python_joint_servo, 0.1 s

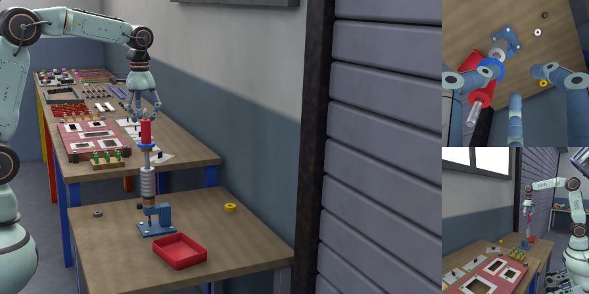R joints 4 0 92 1 77 -19, 413 -27 380, 0 1 -100, 97 25 0, 43, tips 0 -29 147, 25 15 147, -26 15 147. Torso joints 166. Base. Camera -319 -1431 753, 57 77 -29, 80 -60 0
arm.servo_j([0.077, -0.007, 1.613, 0.023, 1.342, -0.334])
arm.gripper.move(0.043)
arm.move_thumb(0.000, -0.029, 0.147)
arm.move_index(0.025, 0.015, 0.147)
arm.move_middle(-0.026, 0.015, 0.147)
torso.move(0.166)
base.move(0.000, 0.000, 0.000)

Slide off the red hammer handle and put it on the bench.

arm.servo_j([0.145, -0.025, 1.517, 0.028, 1.462, -0.407])
arm.move_thumb(0.000, -0.030, 0.146)
arm.move_index(0.026, 0.015, 0.147)
